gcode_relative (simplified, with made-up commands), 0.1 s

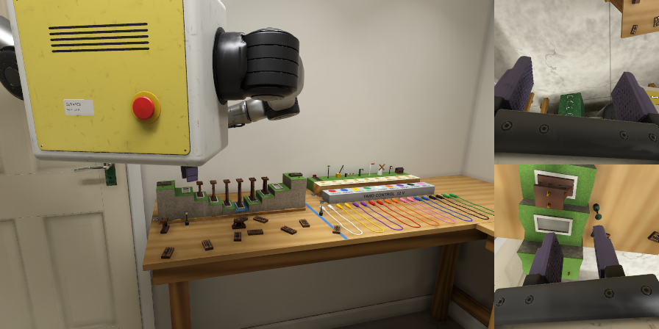R 441 74 164, 3 -1 -100, -76 -65 -2, 38. L 302 410 602, 0 0 -100, 0 -100 0, 94. Base. Camera -502 -285 444, 96 16 -24, 16 -99 0

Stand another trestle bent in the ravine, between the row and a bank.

T1 G91 G1 X-15.0 Y6.3 Z-1.9 A-0.3 B-0.7 C7.9 S34.9
